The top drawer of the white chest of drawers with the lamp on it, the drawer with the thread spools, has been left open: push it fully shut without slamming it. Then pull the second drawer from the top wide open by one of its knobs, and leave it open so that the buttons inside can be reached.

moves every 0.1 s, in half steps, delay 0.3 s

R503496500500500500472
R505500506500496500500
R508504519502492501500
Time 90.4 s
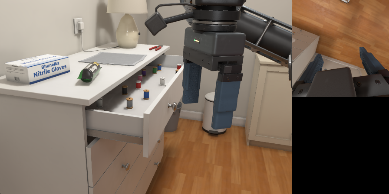C520 R526542349498600500528500404094e543504436

R514514541503482502500
R520524563505472504500
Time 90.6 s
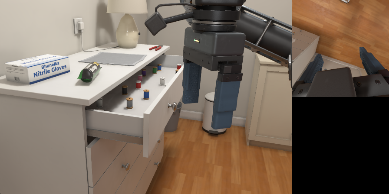C520 R526542349498600500529500404094e543504436

R525532582506462505500
R530536593508456506500e555514582
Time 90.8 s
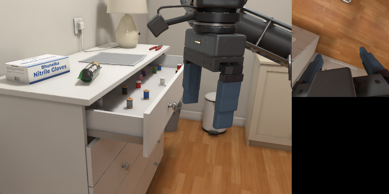C520 R527544353497600501535501406088e545505439

R532538600509454504500e565516587
R531538601510452503500e576508585
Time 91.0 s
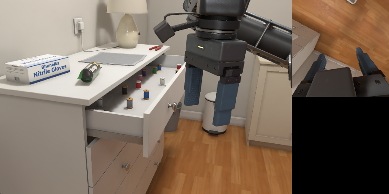C520 R530547362495600502547504412070e548509446

R528538602510452503500e581514582
R525536602512454504500e592502577
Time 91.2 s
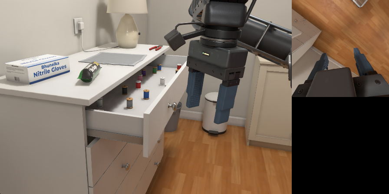C520 R532551369493600504557507418066e551510451

R525538602513454502500e596510575
R525538602513452502500e595530570
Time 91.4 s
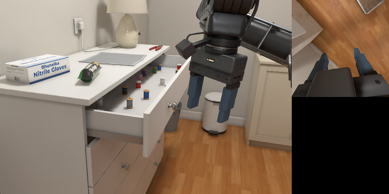C520 R535555380491599507570511430066e559511460

R524538601513452500500e603526566
R523536603513454500500e614520559
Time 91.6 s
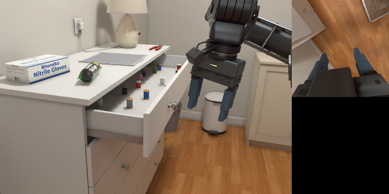C520 R538560393487599510583516447066e574512472

R521536601514454501500e612530550
R518536602514454501500
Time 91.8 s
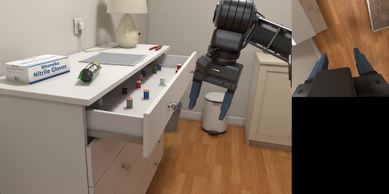C520 R540564401486598511589518459066e579515476

R518536602516454499500
R517534603517454498500
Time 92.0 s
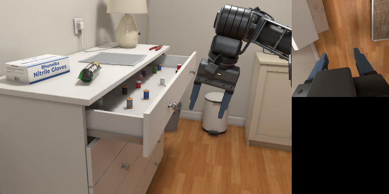C520 R542568412484598514595520475066e591517482

R514534604518452499500
R513534602518454499500
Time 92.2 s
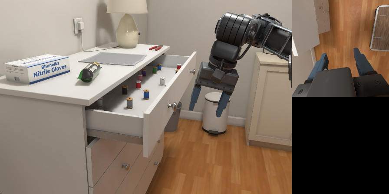C520 R544572423481597516597521492066e603522487

R513534602520454497500
R511534604518454496500
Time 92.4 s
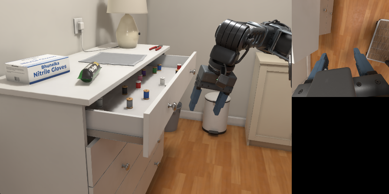C520 R546577437478596519597520514066e620530491

R509534604519456495500
R509534604521456496500
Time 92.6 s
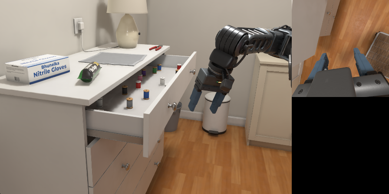C520 R547581448476594522594517531066e632534491

R507532603521456496500
R506530605521456496500
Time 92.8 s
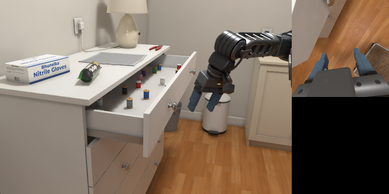C520 R548585459474593524588513546066e641537490

R505532606522456494500
R503532605522456494500
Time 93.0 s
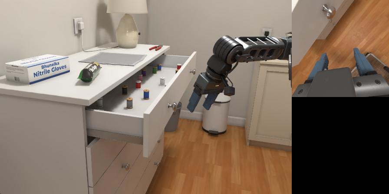C520 R549588468472592526582509557066e645538490

R501530604523456493500
R500528606525458494500
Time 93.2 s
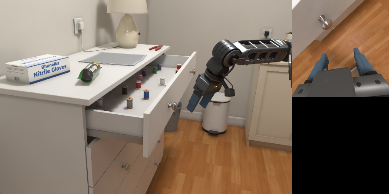C520 R549591479470591528572503569066e652539488

R498528602525460494500
R498526592520464493500
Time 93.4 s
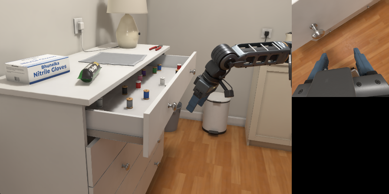C520 R550596493467589531557493582066e658539486

R498518572516470495500
R498510549512480497500
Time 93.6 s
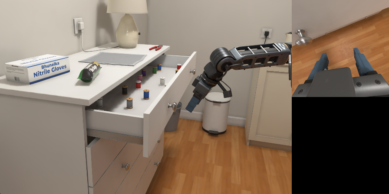C520 R550599501465588533547486587066e660539486

R499502524507490498500e500516500
R500498507
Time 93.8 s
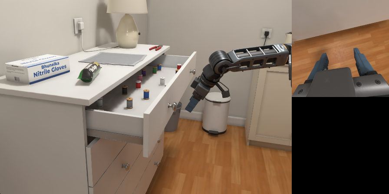C520 R550602512463586535533478592066e661539485

hold
R500494497502500501500
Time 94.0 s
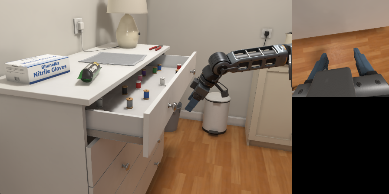C520 R550603515462586536530475592066e661539485

hold
hold
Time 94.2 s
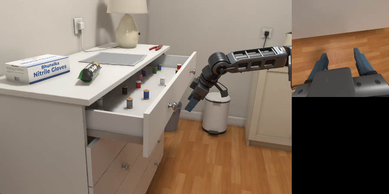C520 R550603516463586535529475592066e661541485

R496496499
R489496502
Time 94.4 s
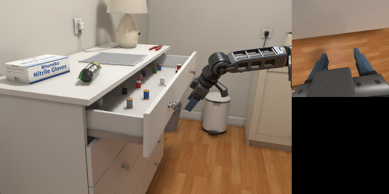C520 R550603516462585536529474592066e661541485

R474496505
R459496511
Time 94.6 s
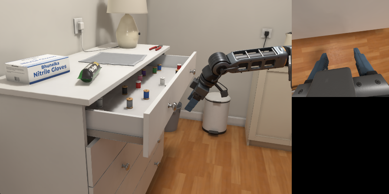C520 R549603516462585536529474592066e660541485

R449494514
R448494513
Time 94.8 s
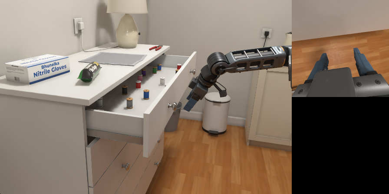C520 R548603516462585536529474592066e660541486

R450496512
R451496515502498501500
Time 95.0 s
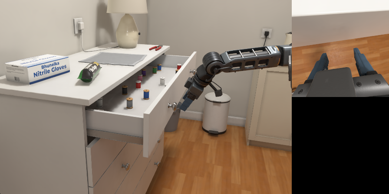C520 R543603518462585536529474592066e656541487

R440496520
R430496522502500504500
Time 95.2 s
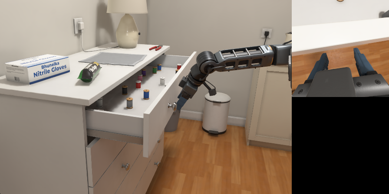C520 R536602519462586536529475592066e648541489

R423496522502500504500e430514507
R420496522e425516503
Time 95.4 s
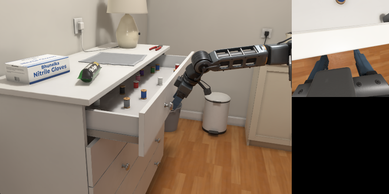C520 R532602521462585536529474592066e645541490

R420496522
R419496524502498504500
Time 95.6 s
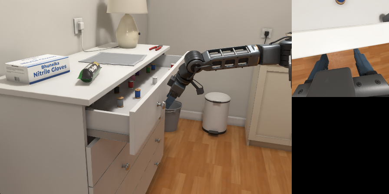C520 R525602523461585536529474592067e638541491

R422496524
R426496522
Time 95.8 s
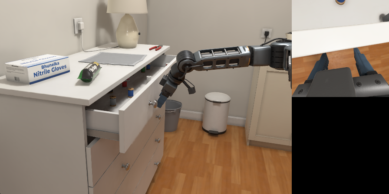C520 R516603526461585536529475592066e630543491

R439496517503500502500
R455494513
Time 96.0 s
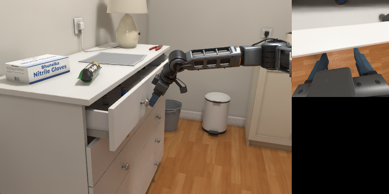C520 R506603529459584536529475592066e618544491

R467494510
R474494508
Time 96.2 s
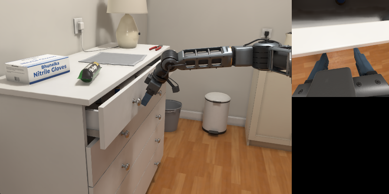C520 R499603531459584536529474592066e611544490

R475494506
R475494506500500503500
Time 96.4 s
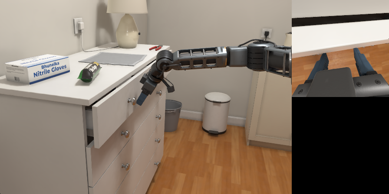C520 R496603532459584536529474592066e609544490

R478494506
R484496505
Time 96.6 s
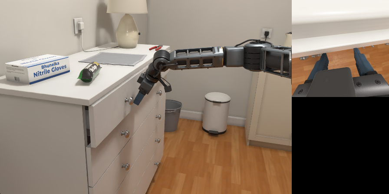C520 R493603533459583536529474592066e604544489

R490496503
hold
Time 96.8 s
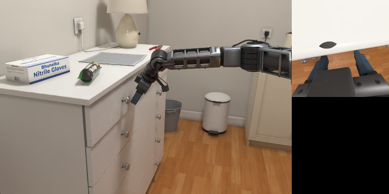C520 R491603534458583536529474592066e602544488

hold
R504500495
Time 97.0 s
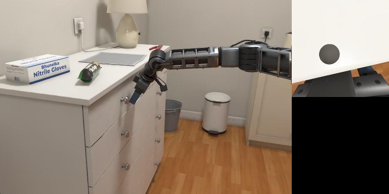C520 R490602534458583536529475592066e600545488

R514502488
R537510475
R555518461
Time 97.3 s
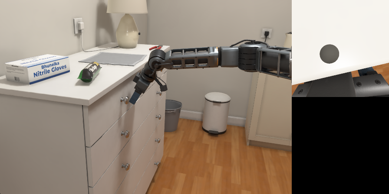C520 R490602534458583536529475592066e600545488

R553536447
R535552434
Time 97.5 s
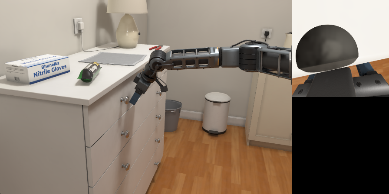C520 R490603534458583536529474592066e602545488

R509566429500498500500
R489570432e486550492
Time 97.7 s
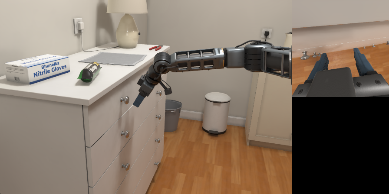C520 R496605530458583537529474592066e608545489

R476572432
R476570432
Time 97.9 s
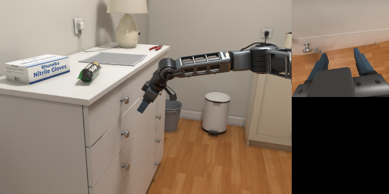C520 R500613522458583537529474592066e613549490

R479564439
R482556448
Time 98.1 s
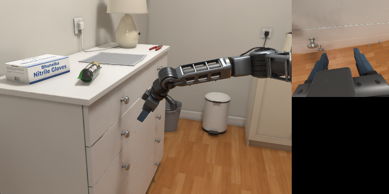C520 R498618516457583537529474592066e612552489

R488538463
R493522477
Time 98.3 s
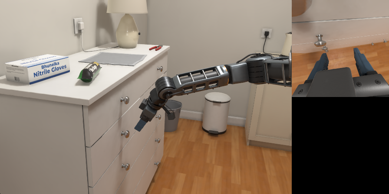C520 R495628508457583536529474592066e607560487

R498508489
hold
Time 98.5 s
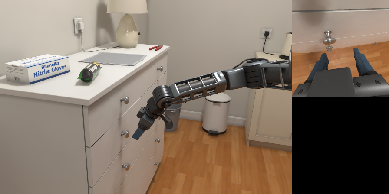C520 R494633504458583537529474592066e606561486

hold
hold
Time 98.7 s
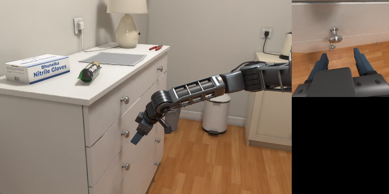C520 R492636501458583537529474592066e604564485

hold
R501494498
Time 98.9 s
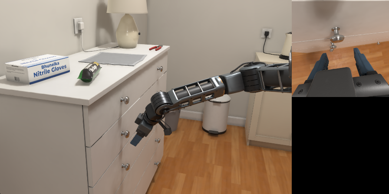C520 R492636501458583537529474592066e604564485

R503492500
hold
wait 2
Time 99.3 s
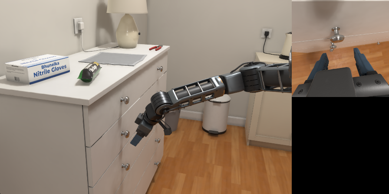C520 R492636501458583536529474592066e604563485

R493496500
R485498504
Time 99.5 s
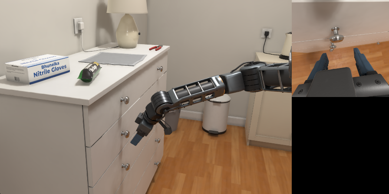C520 R493636501458583537529474592066e605563486

R472500507
R464500511e464508488
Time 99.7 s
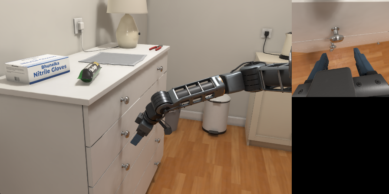C520 R492636501458583536529474592066e604563486

R460498510
R466496509500500500460
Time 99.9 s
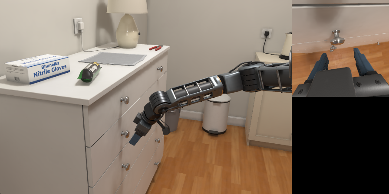C520 R490636502458583537529474592066e603563485

R474494508500500500460
R481496505500500500460
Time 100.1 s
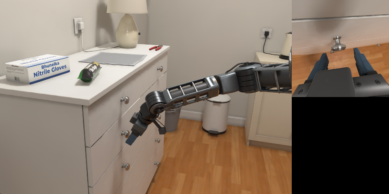C520 R486637503458583536529474592066e599564484

R490496503502500501460
R497496500502500501460
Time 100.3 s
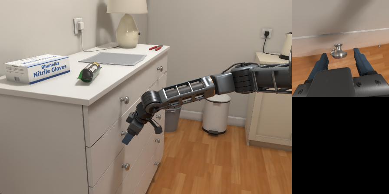C520 R482637504458583536529474592064e594564482

R501496498500500500460
R501496498500500500463
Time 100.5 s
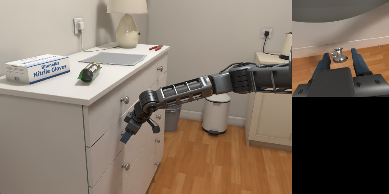C520 R481637505458583536529474592046e593564482

hold
hold
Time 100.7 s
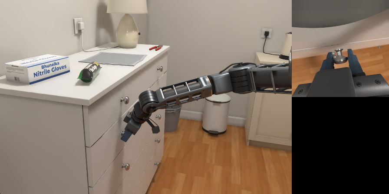C520 R481637505458583536529474592034e593564482

R510496497
R520496493
R538496489
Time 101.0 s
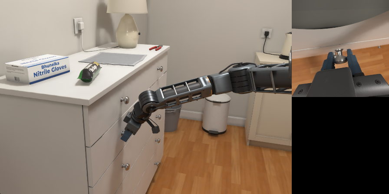C520 R481637505458583536529474592034e593564482

R556496482
R579496475500502497500e568502519
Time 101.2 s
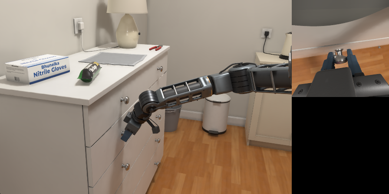C520 R481637505457583536529474592034e594564482

R593496470499502494500e578502519
R600496468498502493500e582500517
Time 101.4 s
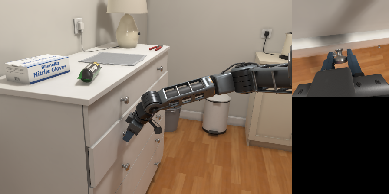C520 R484637504457582537529474592034e595564483

R603496467e585498514
R604496466498500496500e587496511
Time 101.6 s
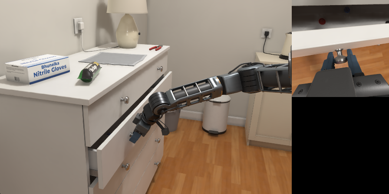C520 R495637500458583537529474592034e607564486

R604496466499500494500e588496507
R605494464498500493500e586494503
